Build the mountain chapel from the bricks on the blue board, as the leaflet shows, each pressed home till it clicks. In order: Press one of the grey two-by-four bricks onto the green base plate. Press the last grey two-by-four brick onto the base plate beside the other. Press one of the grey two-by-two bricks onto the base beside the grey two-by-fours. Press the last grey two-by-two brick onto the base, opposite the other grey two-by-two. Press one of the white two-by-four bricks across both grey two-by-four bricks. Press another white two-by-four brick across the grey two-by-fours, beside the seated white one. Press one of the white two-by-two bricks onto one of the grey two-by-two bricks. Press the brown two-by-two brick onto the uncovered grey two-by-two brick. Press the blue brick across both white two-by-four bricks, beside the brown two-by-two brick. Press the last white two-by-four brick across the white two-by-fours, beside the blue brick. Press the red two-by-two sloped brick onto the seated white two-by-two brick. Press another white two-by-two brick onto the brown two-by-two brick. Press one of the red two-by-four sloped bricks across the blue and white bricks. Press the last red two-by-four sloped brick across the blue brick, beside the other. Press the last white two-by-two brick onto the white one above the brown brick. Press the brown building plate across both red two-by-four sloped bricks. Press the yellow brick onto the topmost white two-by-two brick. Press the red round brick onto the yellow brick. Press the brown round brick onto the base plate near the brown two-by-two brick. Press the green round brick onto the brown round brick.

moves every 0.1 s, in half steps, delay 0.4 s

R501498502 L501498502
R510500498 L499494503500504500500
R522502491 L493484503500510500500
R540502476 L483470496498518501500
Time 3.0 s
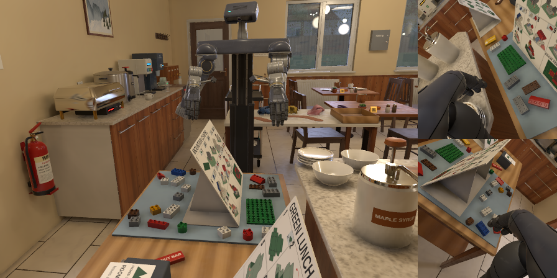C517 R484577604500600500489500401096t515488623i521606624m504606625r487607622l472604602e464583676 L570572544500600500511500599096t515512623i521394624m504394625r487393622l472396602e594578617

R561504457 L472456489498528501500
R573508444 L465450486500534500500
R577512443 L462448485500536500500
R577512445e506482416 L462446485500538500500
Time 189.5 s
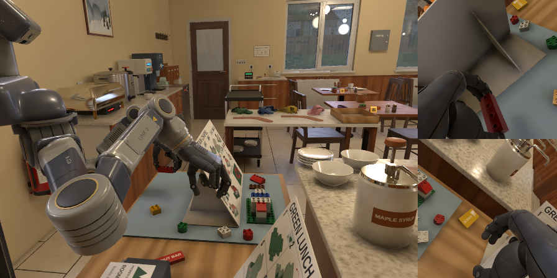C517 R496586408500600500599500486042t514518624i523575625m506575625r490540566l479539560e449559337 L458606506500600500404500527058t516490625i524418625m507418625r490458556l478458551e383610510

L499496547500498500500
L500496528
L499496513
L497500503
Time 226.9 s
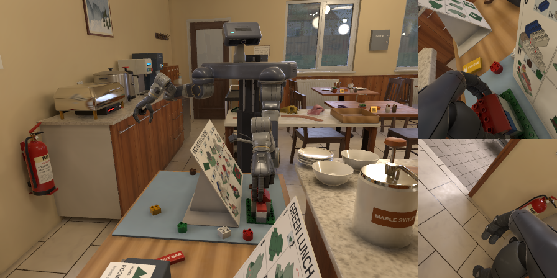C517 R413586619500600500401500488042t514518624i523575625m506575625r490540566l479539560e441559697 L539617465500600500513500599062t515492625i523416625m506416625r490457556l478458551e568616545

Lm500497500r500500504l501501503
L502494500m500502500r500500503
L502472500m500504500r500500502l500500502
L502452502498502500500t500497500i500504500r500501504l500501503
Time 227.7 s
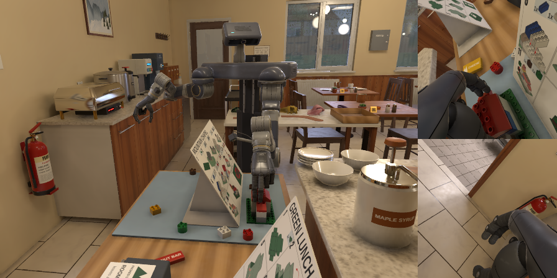C517 R413585619500600500401500488042t514518624i523575625m506575625r490540566l479539560e441559697 L539614465500600500513500599078t515500625i523407625m506406625r490460564l478460557e567614542

L498500502500520502500t500491500i500512500m500512500
L500500502t500491500i500512500m500512500
Lt500490500i500506500m500505500
Lt500489500i500506500m500505500
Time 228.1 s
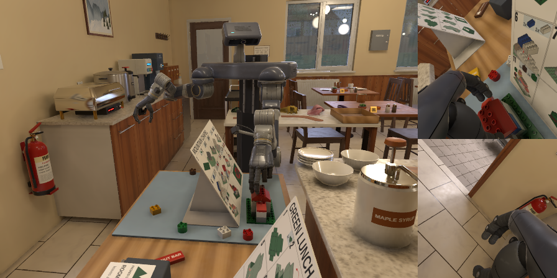C517 R413585619500600500401500488042t514518624i523575625m506575625r490540566l479539560e441559697 L538611466501600500530500595056t515489625i523419625m506418625r490460566l478461559e568614541

Lt500493500m500505500
Lt500495500m500505500
Lt501497499i500502499m500502499
L502500500t501489497i500505498m500504498r500500498l501499499
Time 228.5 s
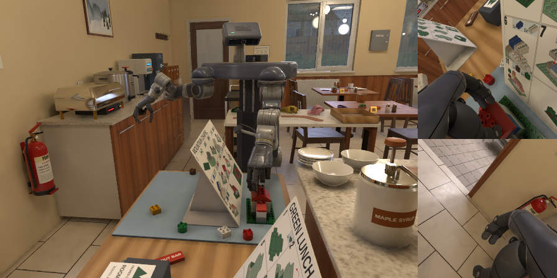C517 R413585619500600500401500488042t514518624i523575625m506575625r490540566l479539560e441559697 L537611466500600500538500592030t515477625i523434626m506431625r490460566l478461559e568613541

L502508500t500499500i501500500m500502500r499500500l501500500
L502518500i500499501m500501501r500500501
L502526500r500500501l500500501
L502530502
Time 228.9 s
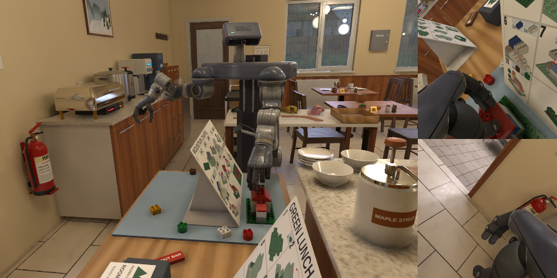C517 R413585619500600500401500488042t514518624i523575625m506575625r490540566l479539560e441559697 L537611466500600500538500593019t515471625i523437625m506436625r490460566l478461559e568614541

L504538503
L502546500
L504546501
L504544499
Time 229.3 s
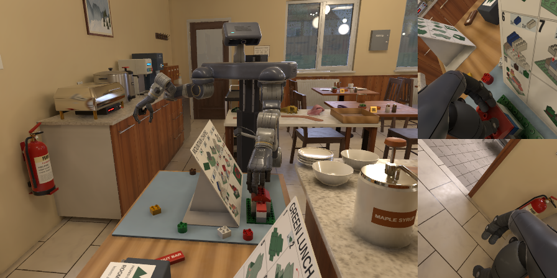C517 R413585619500600500401500488042t514518624i523575625m506575625r490540566l479539560e441559697 L537613466499600499538501593016t515469624i524438626m506438625r490460566l479461559e569614542

L504528499m500499501
L504510499
L502492498t501504502
L502476500
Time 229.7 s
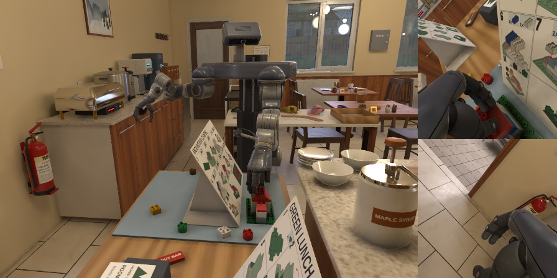C517 R413586620500600499401500488042t514518624i523575625m506575625r490540566l479539560e441559697 L537614466499600497538503592015t514467623i523438626m506438625r490460566l479461560e569615544

L504476503t501501500
L503488505t500499500
Lt500499499
hold
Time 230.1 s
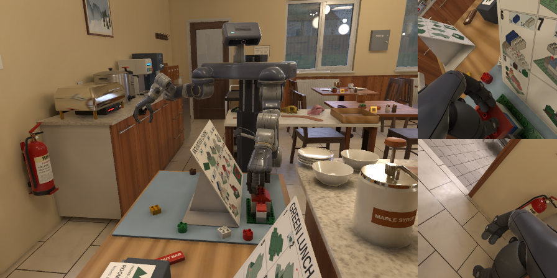C517 R413586619500600500401500488042t514518624i523575625m506575625r490540566l479539560e441560697 L537614466500600500538500592017t515469625i523438626m506437625r490460566l479461560e568614542

L500498498t500503500i500497500m500497500
L500490490500504500500t500511500i500488500m500489500
L496484475502510502500i500489500
L486482451503520505500
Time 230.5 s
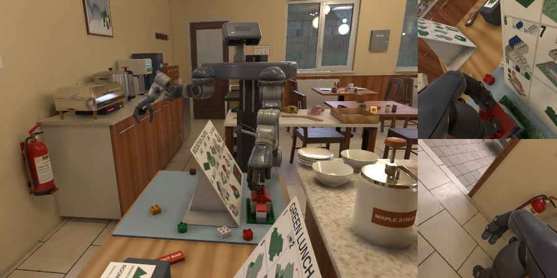C517 R413585619500600500401500488042t514518624i523575625m506575625r490540566l479539560e441559697 L537611466500600500538500593018t515470625i523438626m506437626r490460566l479461560e568614541

L473486429503528505500e500456439
L458498424503532507500
L445510428503534507500
L435522437503534507500
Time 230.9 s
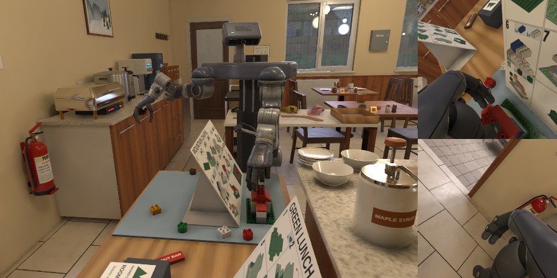C517 R413585619500600500401500488042t514518624i523575625m506575625r490540566l479539560e441559697 L537609463499600500541500591034t515478625i523428626m506428626r490460566l479461560e568611537

L434530445501534506500
L434542455501534506500
L439552466501532504500
L455556480501528504500
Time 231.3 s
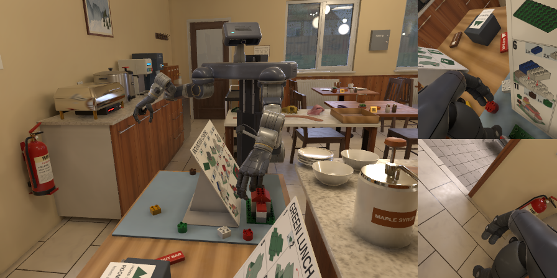C517 R413585619500600500401500488042t514518624i523575625m506575625r490540566l479539560e441560697 L527608448496600505562499579039t515480624i523426626m506426626r490460566l479461560e566601524

L475552494501522504500
L488540500500514502500
L496526501500508502500
hold
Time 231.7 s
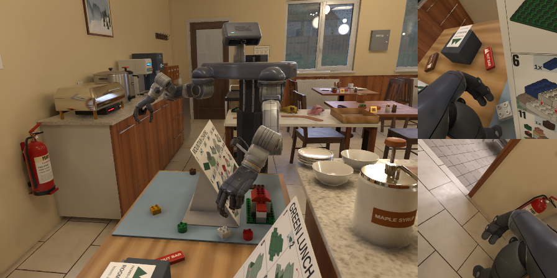C517 R413585619500600500401500488042t514518624i523575625m506575625r490540566l479539560e441560697 L513617437494599509580499560040t515480624i523426626m506426626r490460566l479461560e561589516

L502502502500502500500
hold
hold
L502514502
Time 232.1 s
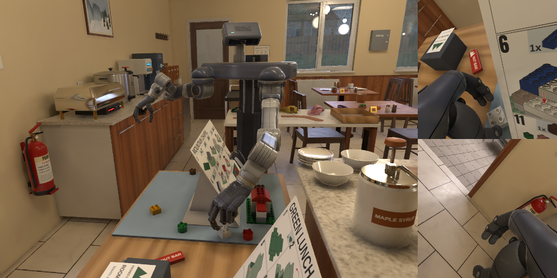C517 R413585619500600500401500488042t514518624i523575625m506575625r490540566l479539560e441560697 L509626436494599511586500550040t515480624i523426626m506426626r490460566l479461560e559585514

L500528502
L499528504
L502520502498500502500t500495500i500505500m500505500
L504512503t500487500i500513500m500513500
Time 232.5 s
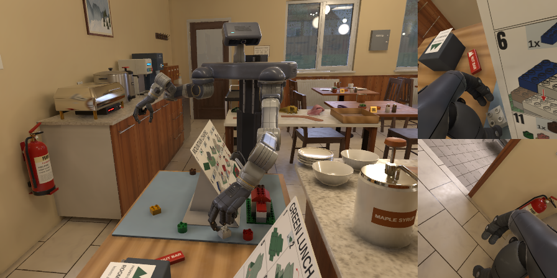C517 R413585619500600500401500488042t514518624i523575625m506575625r490540566l479539560e441560697 L509627436494599511587500549040t515480624i523426626m506426626r490460566l479461560e559585514

L506506503t500490500i500510500m500510500
Lt500492498i500504499m500504498r500500499l500500499
Lt502480493i499508496m500508495r500500497l500500497
Lt503469488i498514495m499513493l501500497
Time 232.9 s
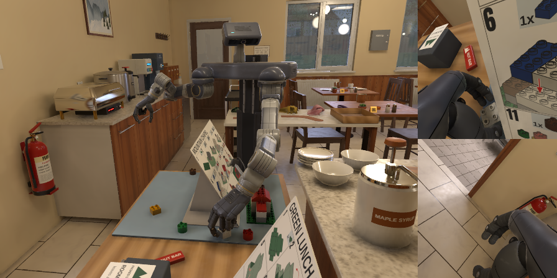C517 R413585619500600500401500488042t514518624i523575625m506575625r490540566l479539560e441559697 L509633436494599510587500549035t515478625i524429626m506428626r490460566l479461560e559586515

Lt503469488i498515495m499515493r500500497
Li498517495m499516494r500500497l501499498
Ll501500498
L502490500r500500497l500500498
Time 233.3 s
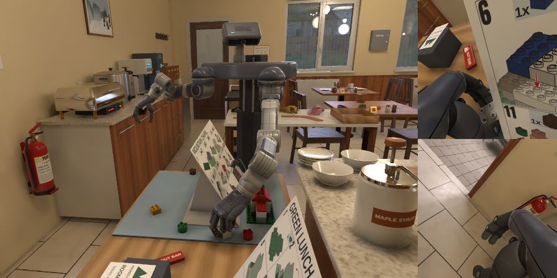C517 R413585619500600500401500488042t514518624i523575625m506575625r490540566l479539560e441560697 L509633436494599510587501549027t515473624i524432625m507432625r490460564l479461558e559587515

L502476500r500500497l500500498
L504450501498500498500
L512426502496500497500r500499497l500499498
L535430500494500497500
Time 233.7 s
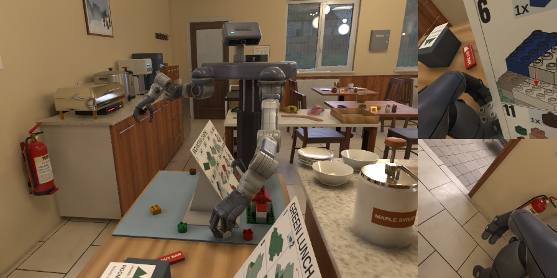C517 R413585619500600500401500488042t514518624i523575625m506575625r490540566l479539560e441560697 L509633437494599510587500549026t515473624i524432625m506432625r490460561l479460555e559587515

L568460495492498497500
L589486490492498497500r500499499l500499499
L595500489495500495500
L586506492495500495500
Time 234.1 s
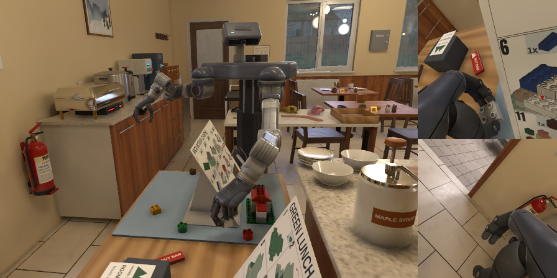C517 R413585619500600500401500488042t514518624i523575625m506575625r490540566l479539560e441559697 L511621436495600508587501549026t515473624i524432625m506432625r490459558l479460553e560586514

L570508493494500497500t503469488r499499499l500499499
L552506494496500497500
L533504497498500498500
L518504499
